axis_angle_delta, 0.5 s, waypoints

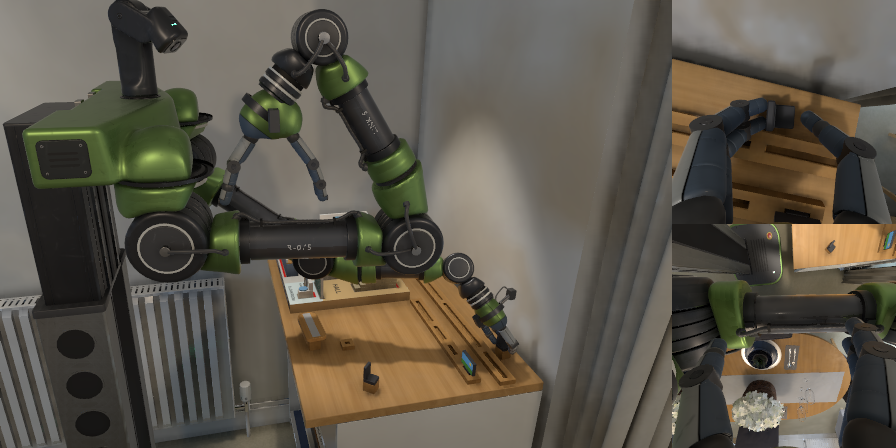R 243 -240 1390, 0 0 -100, 100 0 0, 126, tips 0 -75 146, 12 74 147, -12 74 147. L 821 -42 892, 50 7 -86, 15 -99 0, 36, tips 0 27 146, 12 -26 146, -12 -26 147. Base. Camera 169 -982 1636, 21 90 -37, 97 -22 1

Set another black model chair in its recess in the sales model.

right position: 0.0 0.0 0.0; rotation: -1.00 -0.06 -0.03 0.1
left position: 0.0 0.0 -1.1; gripper: 1.1; thumb: 0.0 -0.7 -0.1; index: 0.0 0.5 0.0; middle: 0.0 0.7 -0.1
base: 0.0 0.0 0.0
